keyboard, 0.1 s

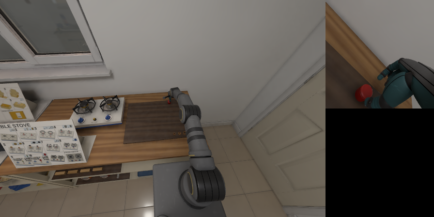R 63 690 721, -1 100 7, -10 -7 99, 28, tips 13 11 104, 13 67 105, 5 37 62. Base. Head -6 49. Camera 754, 0 75 66, 100 0 0

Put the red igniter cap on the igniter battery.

> d1 f5 s1
